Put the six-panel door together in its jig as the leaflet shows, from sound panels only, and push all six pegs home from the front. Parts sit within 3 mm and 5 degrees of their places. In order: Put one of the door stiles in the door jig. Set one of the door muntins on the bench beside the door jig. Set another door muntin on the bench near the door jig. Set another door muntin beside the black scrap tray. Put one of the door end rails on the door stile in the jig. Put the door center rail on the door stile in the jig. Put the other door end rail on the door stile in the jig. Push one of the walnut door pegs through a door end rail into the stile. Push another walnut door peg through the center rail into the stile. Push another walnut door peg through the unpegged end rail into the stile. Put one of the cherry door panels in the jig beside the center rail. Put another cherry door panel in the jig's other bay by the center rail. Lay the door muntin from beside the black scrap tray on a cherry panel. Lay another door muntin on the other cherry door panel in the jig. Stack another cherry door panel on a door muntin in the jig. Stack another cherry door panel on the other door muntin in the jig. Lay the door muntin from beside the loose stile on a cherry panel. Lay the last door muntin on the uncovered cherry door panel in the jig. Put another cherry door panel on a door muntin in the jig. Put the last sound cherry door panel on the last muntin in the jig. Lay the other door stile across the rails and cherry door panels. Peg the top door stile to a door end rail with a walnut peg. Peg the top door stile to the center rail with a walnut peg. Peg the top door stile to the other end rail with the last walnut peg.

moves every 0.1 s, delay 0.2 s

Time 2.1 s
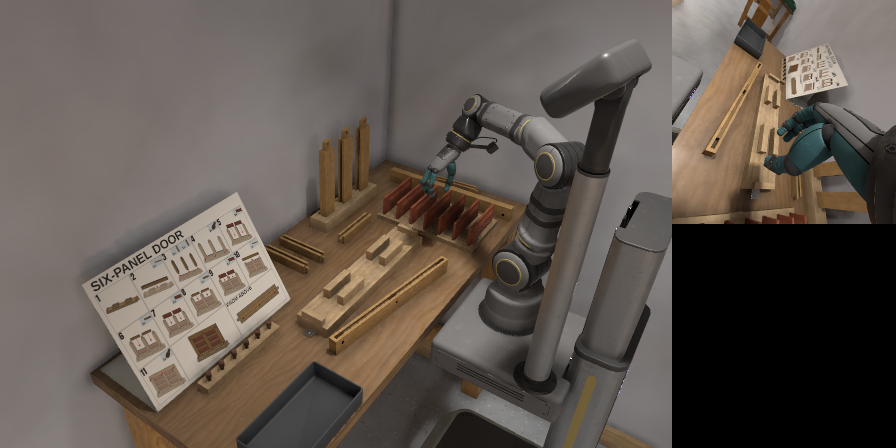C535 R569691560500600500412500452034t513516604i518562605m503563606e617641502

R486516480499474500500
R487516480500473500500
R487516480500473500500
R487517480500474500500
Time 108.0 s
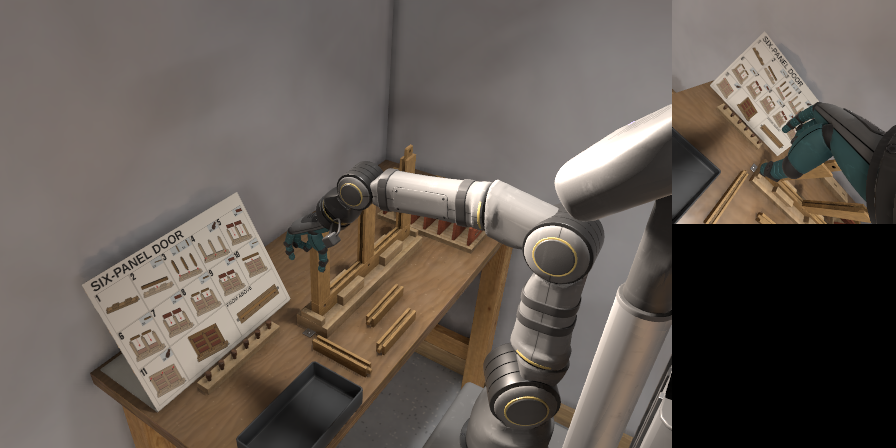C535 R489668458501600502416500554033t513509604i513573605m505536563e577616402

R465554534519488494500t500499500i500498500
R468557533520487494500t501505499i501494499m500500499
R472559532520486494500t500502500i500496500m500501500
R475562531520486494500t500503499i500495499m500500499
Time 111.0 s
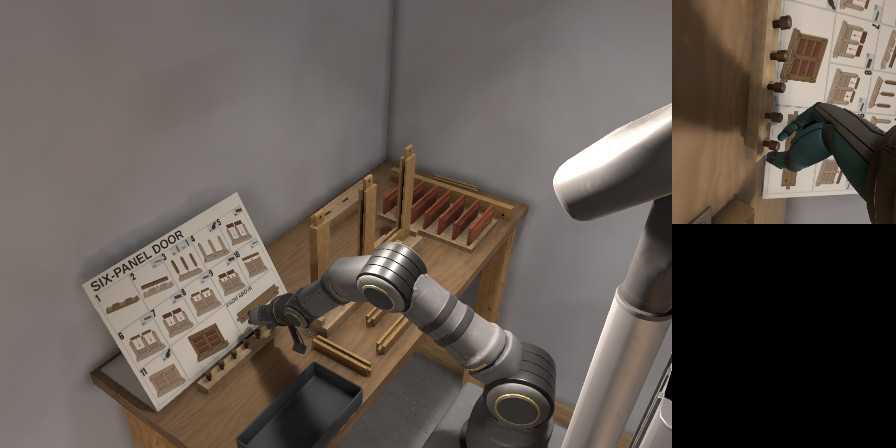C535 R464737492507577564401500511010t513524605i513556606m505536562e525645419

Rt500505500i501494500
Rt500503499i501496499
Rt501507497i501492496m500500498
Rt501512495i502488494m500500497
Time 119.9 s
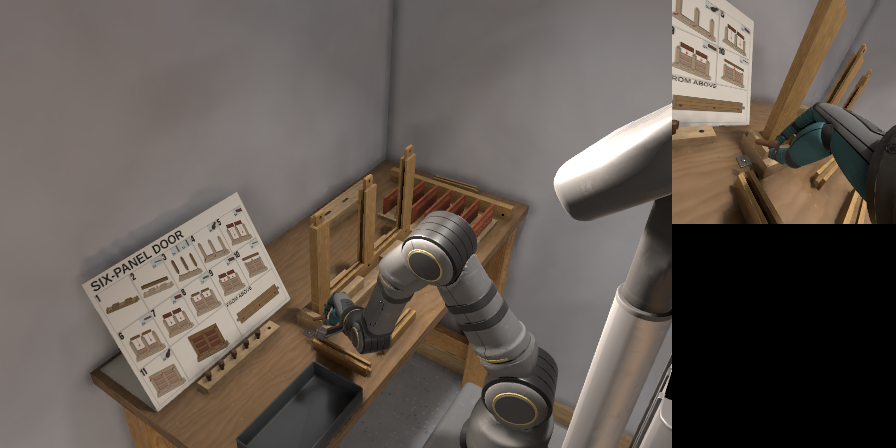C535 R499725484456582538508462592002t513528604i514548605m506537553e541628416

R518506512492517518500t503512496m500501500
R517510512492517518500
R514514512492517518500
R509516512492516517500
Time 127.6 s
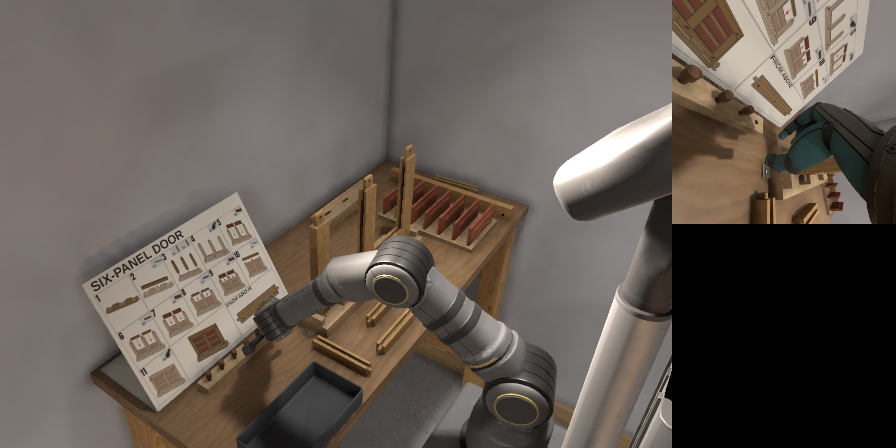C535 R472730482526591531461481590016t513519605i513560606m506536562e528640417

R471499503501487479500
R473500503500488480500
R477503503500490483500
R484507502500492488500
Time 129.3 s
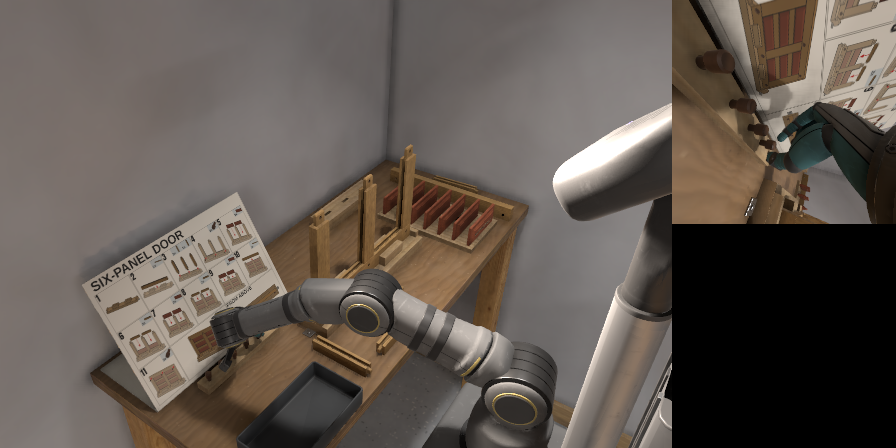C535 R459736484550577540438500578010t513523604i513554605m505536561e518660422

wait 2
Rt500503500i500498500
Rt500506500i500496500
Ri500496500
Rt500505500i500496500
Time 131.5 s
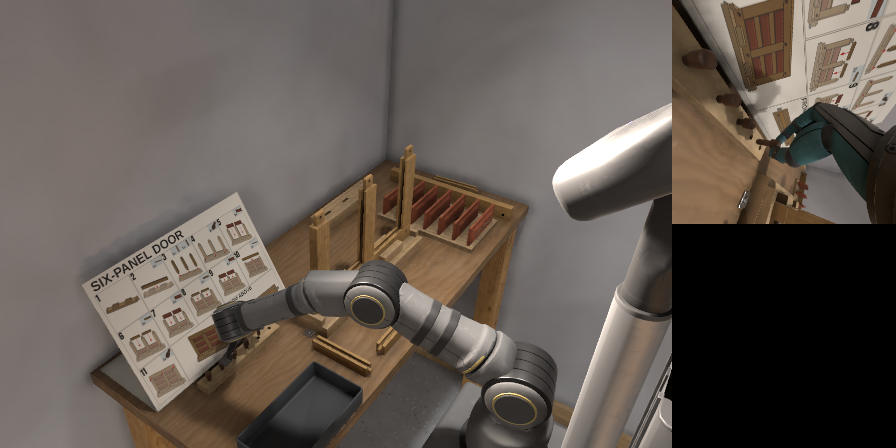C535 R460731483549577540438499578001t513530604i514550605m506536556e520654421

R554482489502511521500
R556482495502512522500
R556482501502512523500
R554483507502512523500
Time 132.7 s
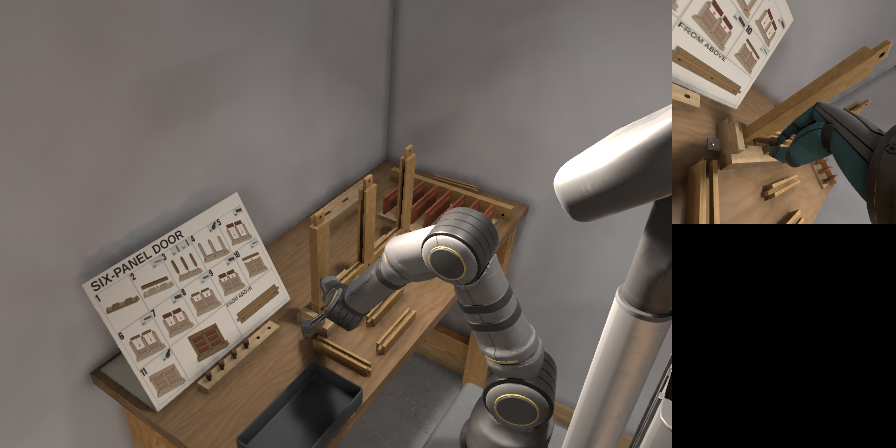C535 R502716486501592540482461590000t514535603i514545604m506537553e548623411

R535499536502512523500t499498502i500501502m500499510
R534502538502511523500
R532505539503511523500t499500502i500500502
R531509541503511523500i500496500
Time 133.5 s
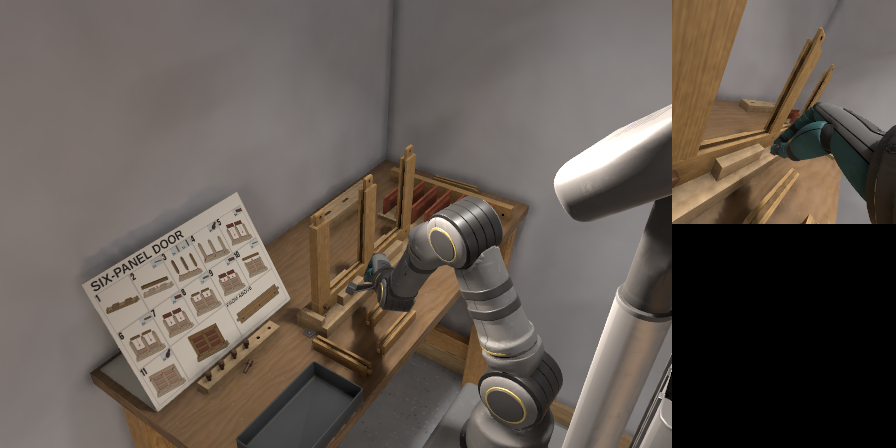C535 R523717509468581549524457587000t513534605i514544606m506536562e551626423

Ri501495498m500500497
Ri501496499
Rt501505498
hold
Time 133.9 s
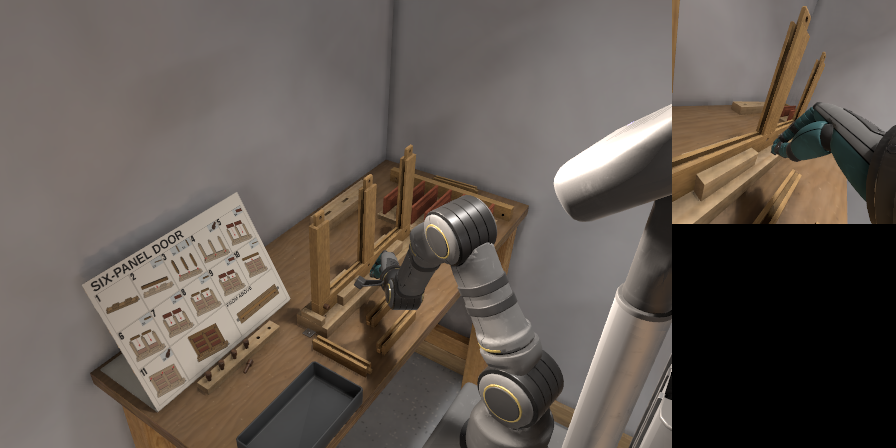C535 R526718513463578551531458586000t512535605i514543606m505536559e551628426

Rt501503498
Rt501504498
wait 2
R496499495499497499500
R491499489499493498500t500500499i500501500m500500501
R485498481498488496500t500487501i499513502m500500503
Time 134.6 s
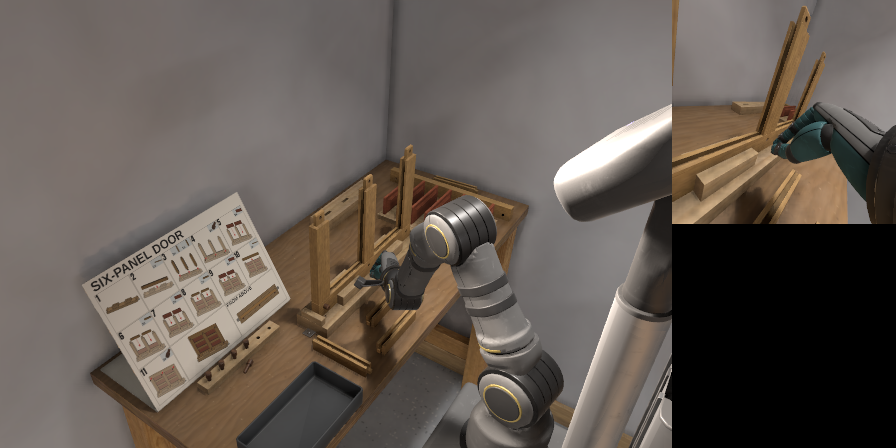C535 R526718513463578551531458586000t513535604i514543606m505536557e551628427

R481498475498483495500t500477501i499524501m500500505
R479499471497480494500t500476500i499524501
R477499469496478493500t500484499i499517498
R477500469496477493500i499509498
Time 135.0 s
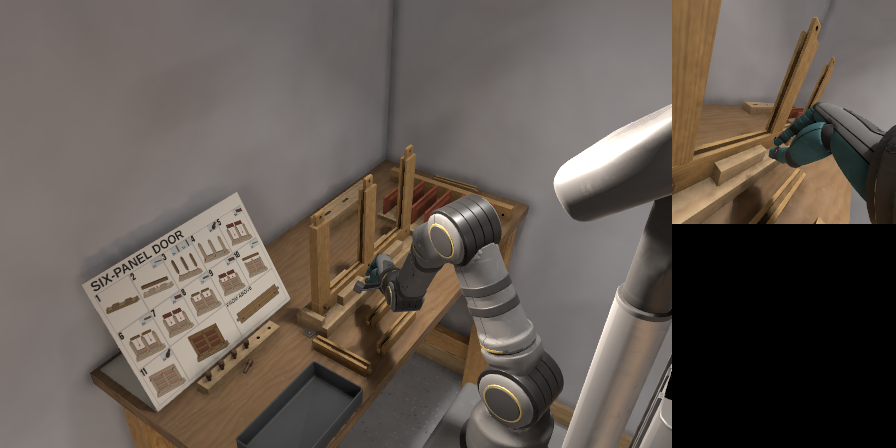C535 R522718508461580546520459589006t513525605i514552607m505536560e552626424

R477500470496476493500
R478500471496476493500t500499500i500502499
R478501472496476493500t500500501i500499500
R479502472496476493500i500499500
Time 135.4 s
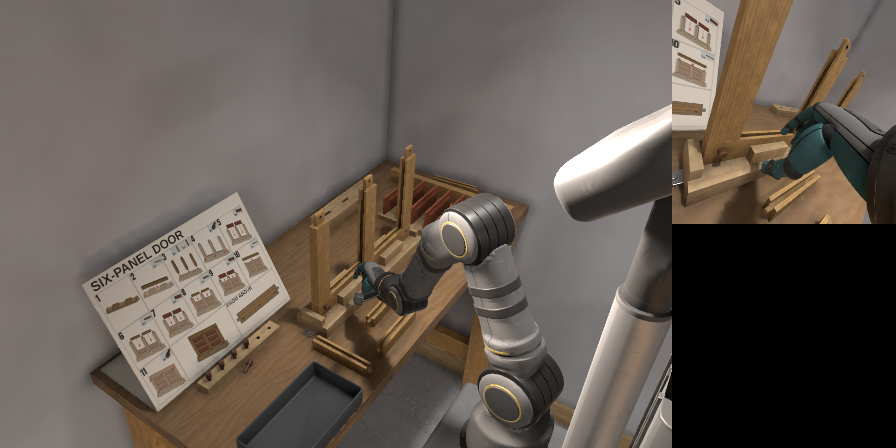C535 R515718498458584533496462592030t512510604i513569606m505536562e556623421

R478502473496475493500t500501500
R478504474496475493500
R477504475496476492500
R476506475496476492500
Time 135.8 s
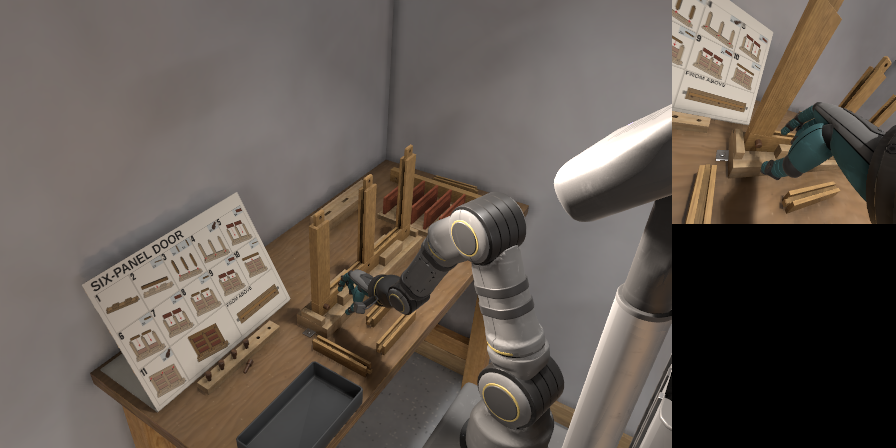C535 R509718490457588520473466590031t512509605i513569606m505536562e559622419

R475507476496476492500
R474508477496476493500
R473509478496476493500
R471510479496476493500
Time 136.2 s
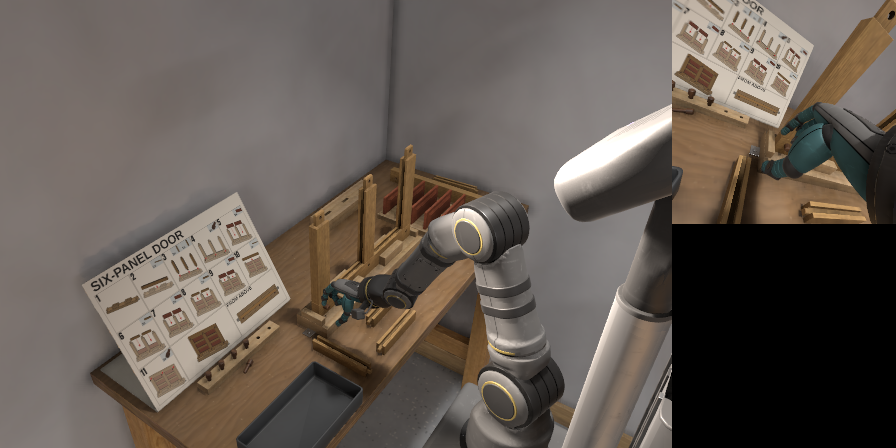C535 R501720480462592504445474579030t512510604i513569605m505536562e559622420

R469511481497476493500
R467513482497476493500
R464514483497476493500
R461515484496476493500
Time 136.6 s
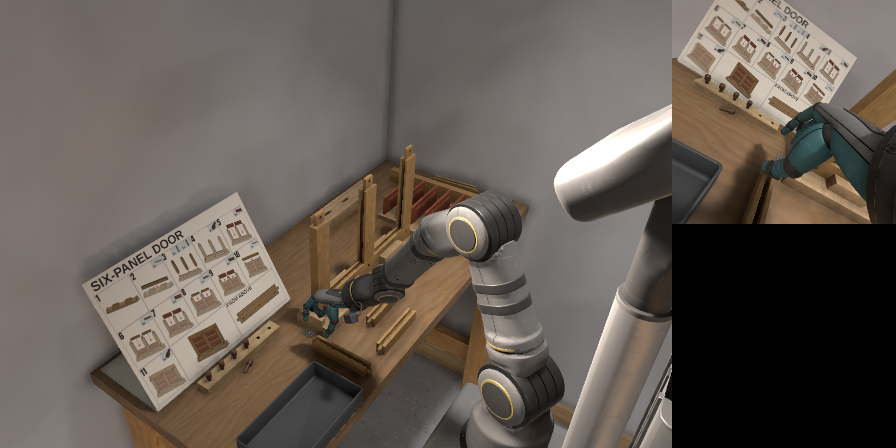C535 R492723473470595492425482563030t512510604i513569605m505536562e558624424

R457516485496477493500
R451517484497483494500
R447518484
R449517485
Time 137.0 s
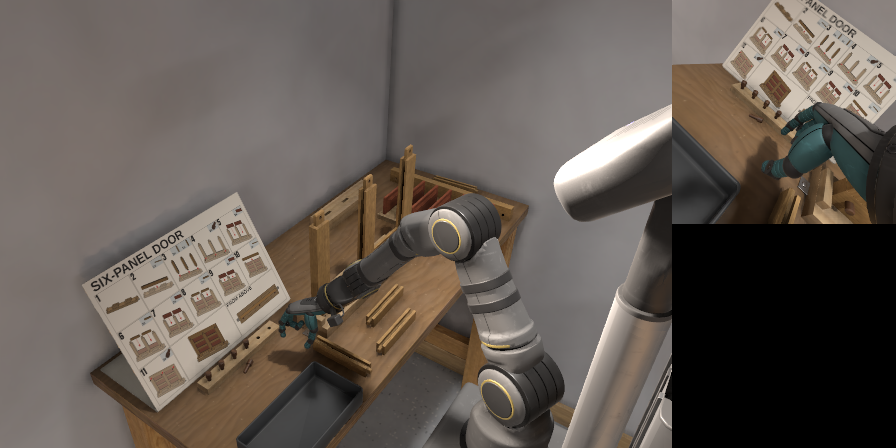C535 R482727469479596483411489545030t512510604i513569605m505536562e552629430

R456515488
R469513492
R482513496
R492509498
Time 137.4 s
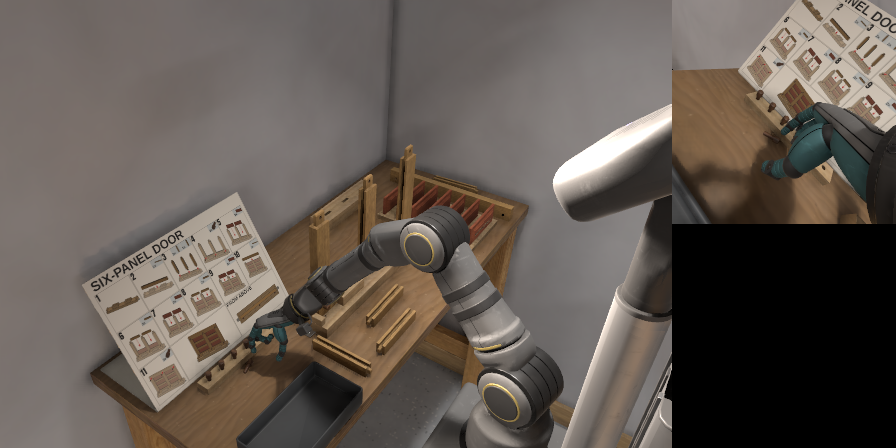C535 R465733464486597478406494534030t512510604i513569605m505536562e542637432

hold
R499502500
hold
hold
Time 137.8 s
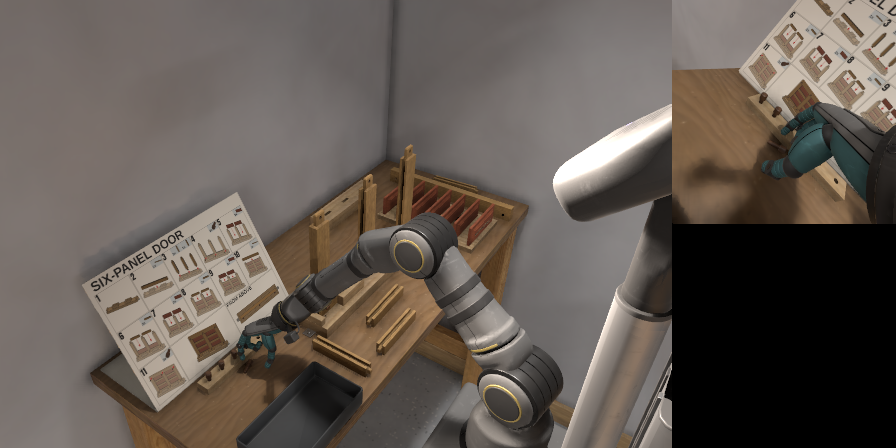C535 R460737462486597479406494534030t512510604i513569605m505536562e539640433

hold
R500505501
R500511501500501501500
R500514501
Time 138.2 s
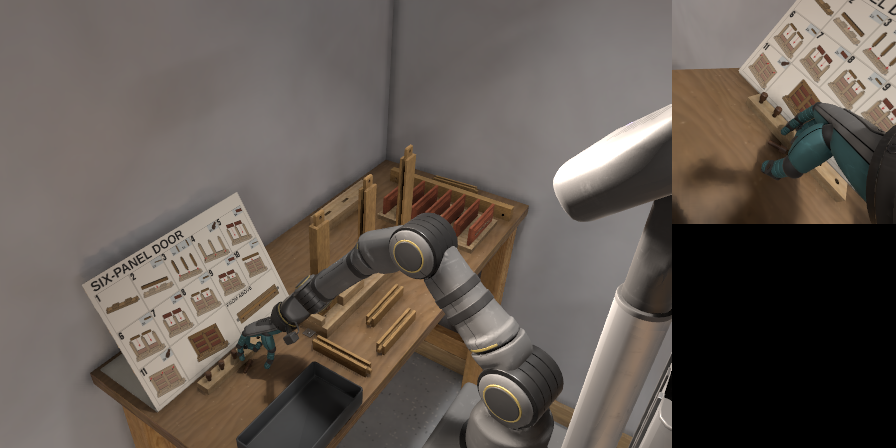C535 R460737462486597479406494535030t512510604i513569605m505536562e539640433

R500514501
R500512501500501500500
R500509500500501500500
R501505498500504500500
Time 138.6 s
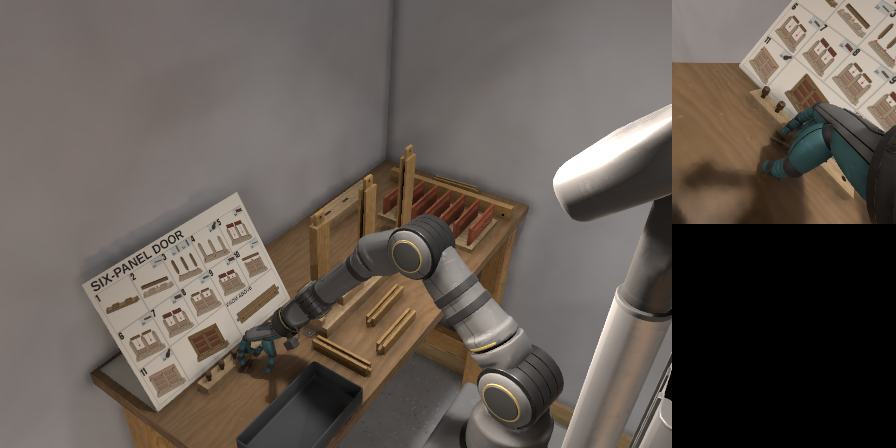C535 R460741463485597479407493535030t512510604i513569605m505536562e538642435

R503502497500508500500
R505500495500511500500
R506499494500513500500
R506499494500513500500
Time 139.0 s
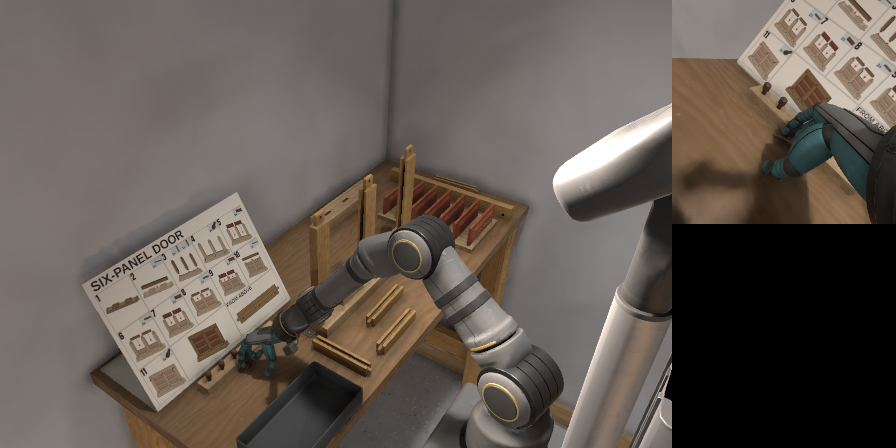C535 R460743462484597480409493540030t512510604i513569605m505536562e539643436

R506500494500513500500
R506500494500513500500
R505500494500514500500
R505499493500514500500
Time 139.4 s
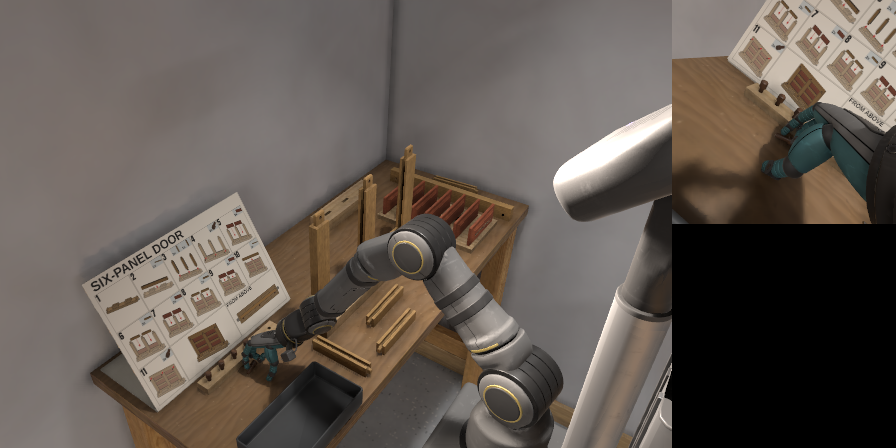C535 R462743460481596482415493552030t512510604i513569605m505536562e538640433

R504499493500514500500
R504499493501513500500
R504500493501513500500
R503501493500513500500
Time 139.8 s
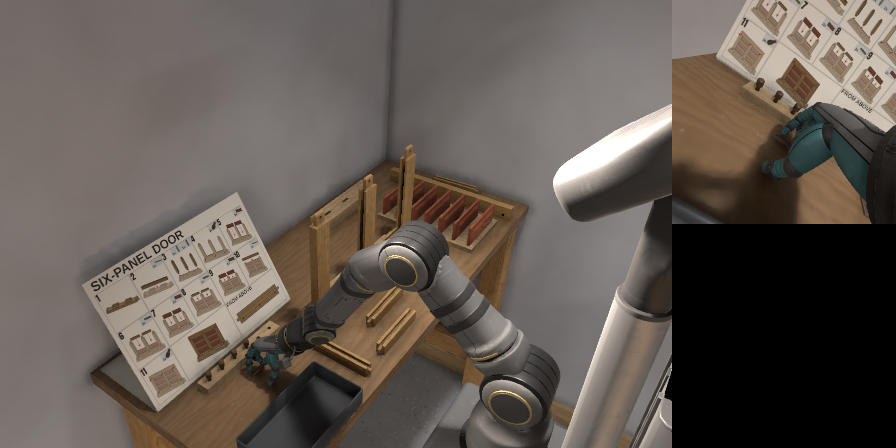C535 R463743458478596485424493564030t512510604i513569605m505536562e534638424

R503500493500513500500
R502495495500510500500
R502490497500507500500
R501485499
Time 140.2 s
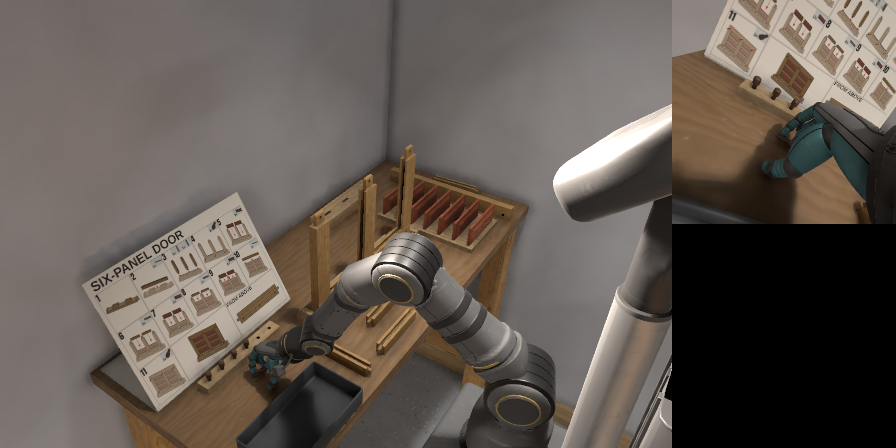C535 R464743456477596487432493573030t512510604i513569605m505536562e530637415

R501484500
R500487500
hold
hold
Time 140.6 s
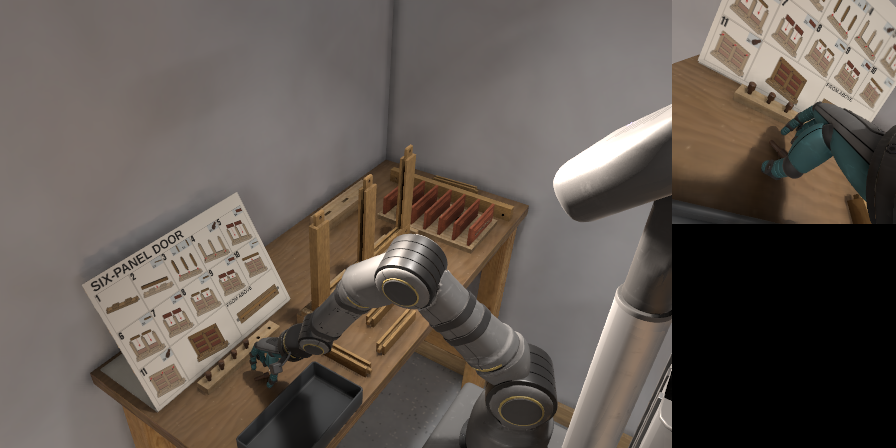C535 R464739455476596489436493577030t512510604i513569605m505536562e531635411

hold
hold
hold
R502499502499503501500t500505500i500495500
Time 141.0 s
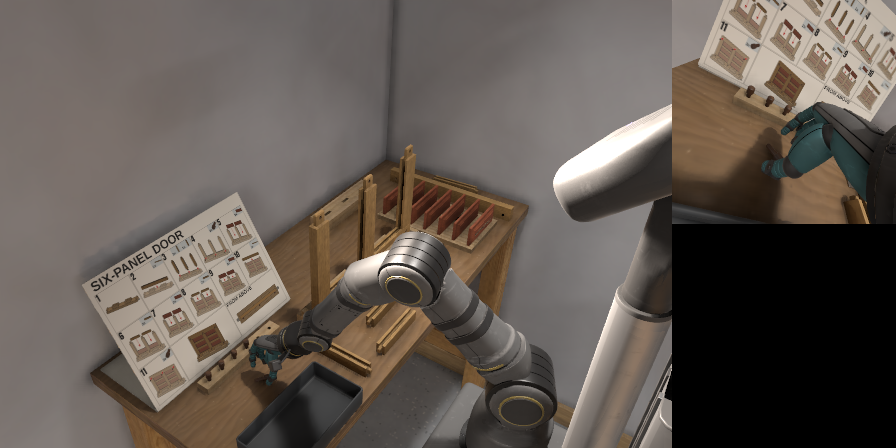C535 R464738455476596489436493577030t512510604i513569605m505536562e532634411

R503498503497507503500i500490500
R505497504495512506500t500505500i500495500
R506496506493515508500t500504500i500494500
R507496507491518510500t500504500
R507496506490520511500
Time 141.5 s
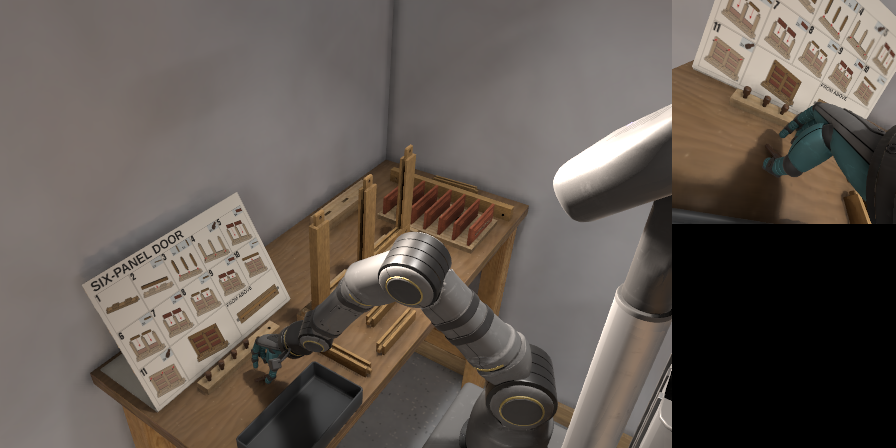C535 R465737455473595488441493580022t513514604i513562606m505536562e532634410

R507496506490520511500t500504500
R507497506491519510500i500495499
R506500505493515507500t500501500i500499500
R505503504495510505500t500501500
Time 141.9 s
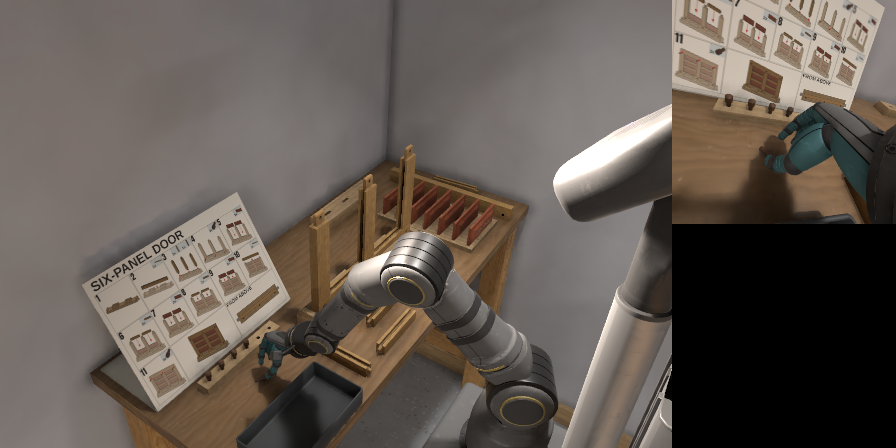C535 R466736457460590486459496591017t513518604i513559606m505536562e533633409

R503504503i500502500
hold
hold
hold
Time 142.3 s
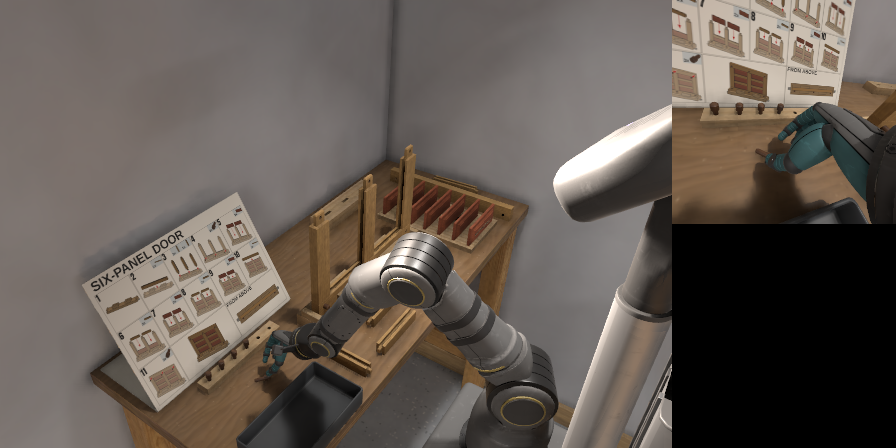C535 R468736458452586486472500596015t513520604i513558605m505536562e533633409

hold
R500506500500501500500
R500512500500502500500
R500516500
R500516500500502500500
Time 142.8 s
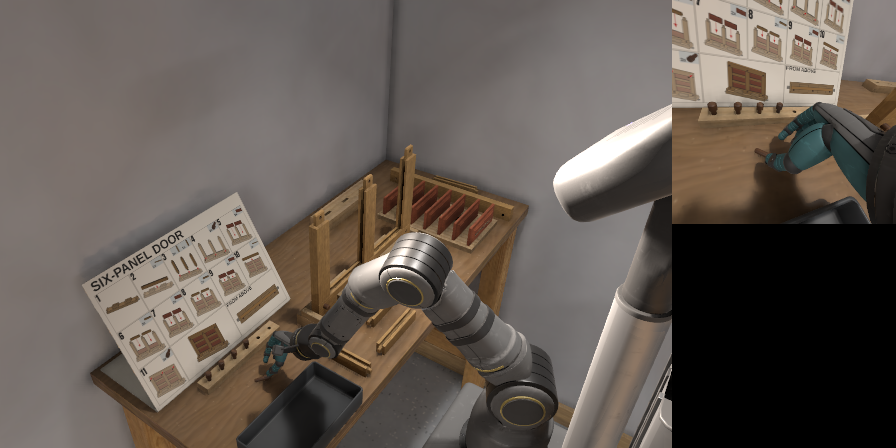C535 R468737458451586486472500596015t513520604i513558605m505536562e532633409

R501515500
R501513500
R500509500
hold
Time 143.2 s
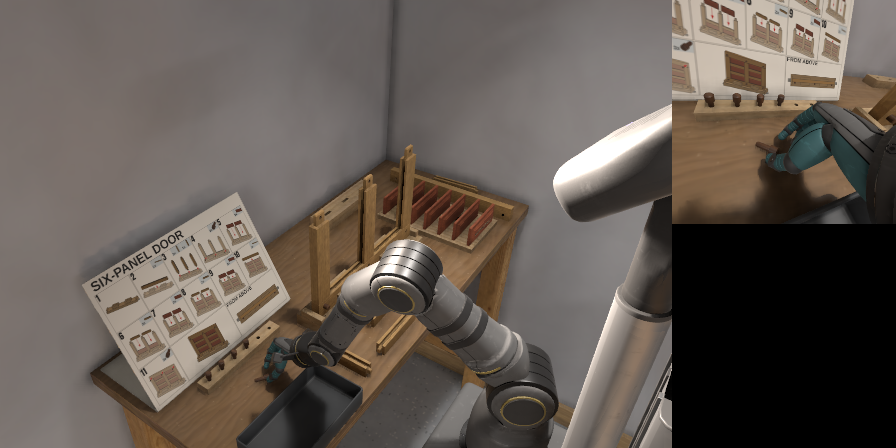C535 R468741458451586487474500597015t513520604i513558605m505536562e529637409

hold
hold
hold
hold
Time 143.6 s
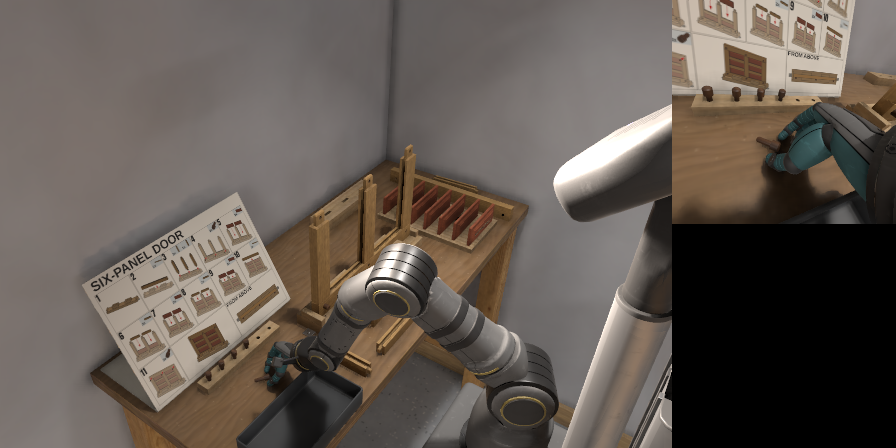C535 R468744458451586487475500597015t513520604i513558605m505536562e527638409

Rt500505500i500496500
hold
Ri500496500
Rt499504500i500495500
Rt499504500
Rt499504500i500495500
Rt499505500i500495500
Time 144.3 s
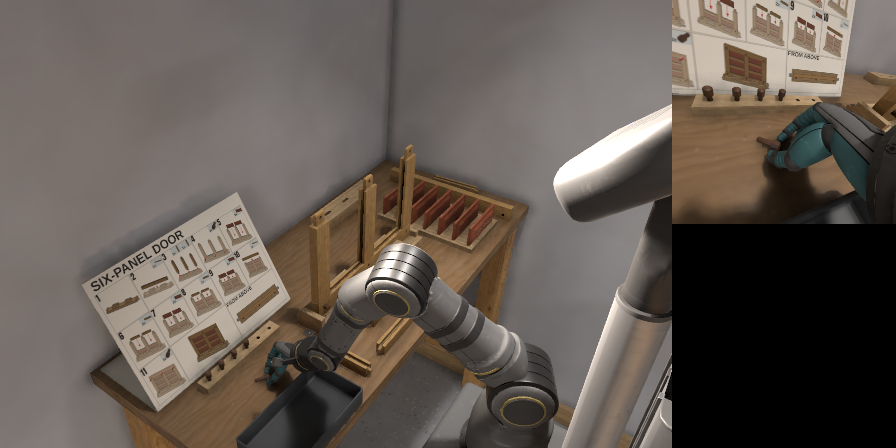C535 R468744458451586487475500597008t514524604i513554605m505536562e527638409

Rt499505500i501495500
Rt499501500i500499500
Rt500506498i501495498m500500499
Rt500510496i502490496m500500497
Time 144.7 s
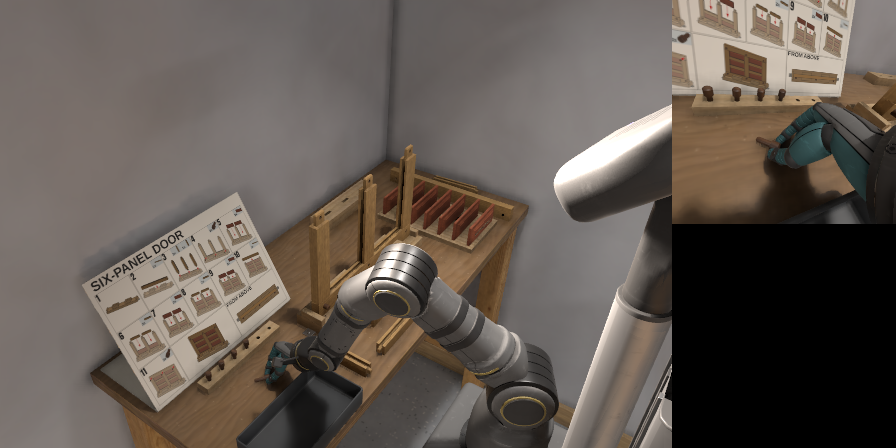C535 R468744458451586487475500597004t514527605i513550606m505536562e527638409

Rt500513495i502488495
R500498501t500511497i501491497m500500497
R500494501t500506498i501495498m500500497
R500490501t500505499i501496499
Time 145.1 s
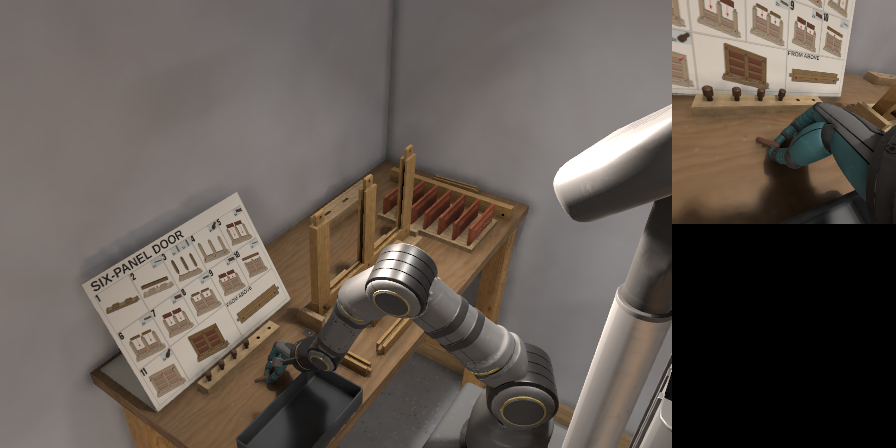C535 R468744458451586487475500597002t514528604i514548605m505536560e527638409

R500487501m500500497
R501486501
R500484500
R501486500
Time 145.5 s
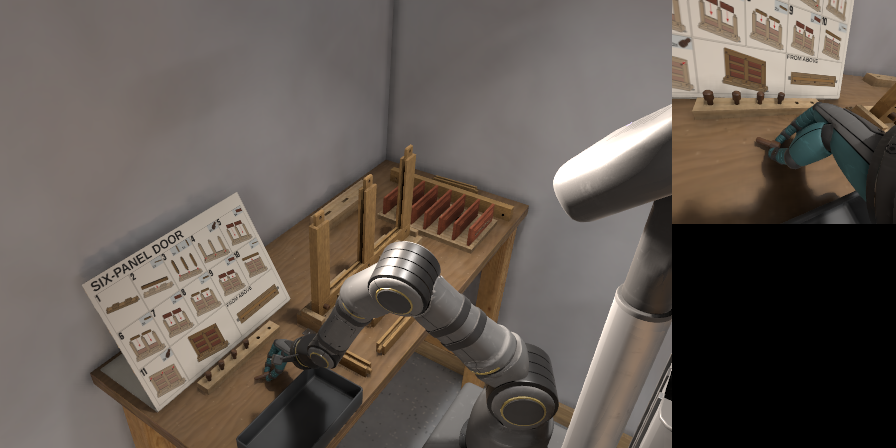C535 R468742458451586487475500597002t513528604i514549605m506537557e529637409

hold
hold
R500498501
hold
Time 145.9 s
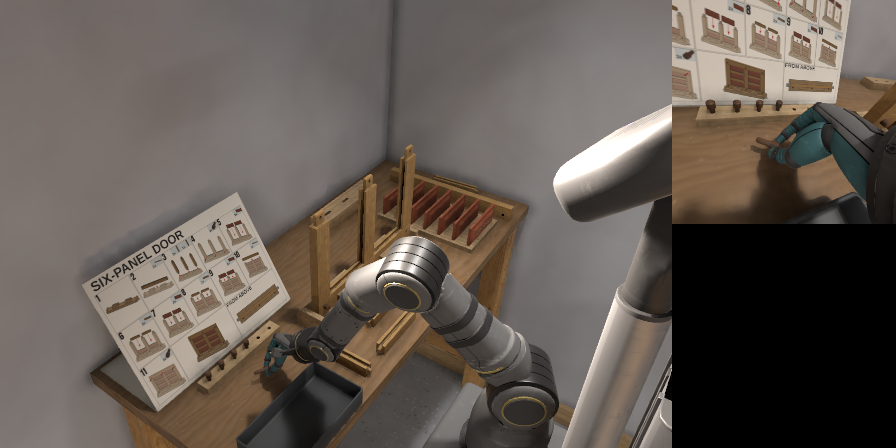C535 R468737458451586487475500597002t513528605i514550605m506537556e531634408

hold
R508498507
R517495515
R530491525500502501500e516490515
R540487533501504501500
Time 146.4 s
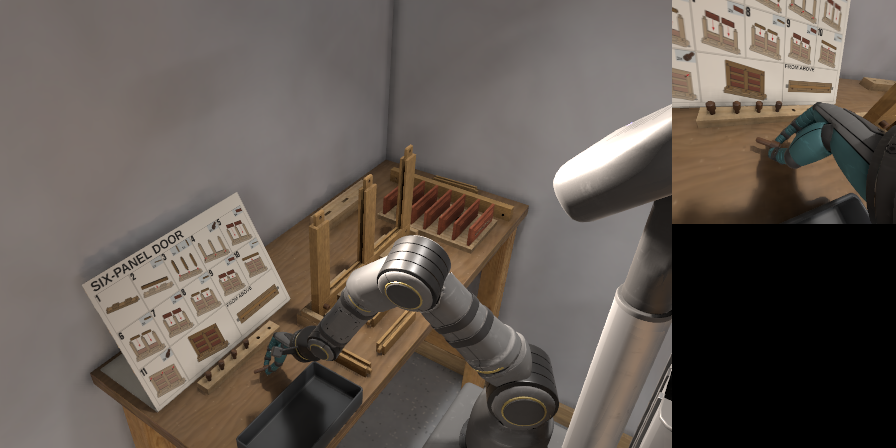C535 R468737459451586487475500597002t513528605i514550605m506537556e532634408

R548484539502509501500
R554481542503513501500
R556480543504517502500
R556478544504520502500
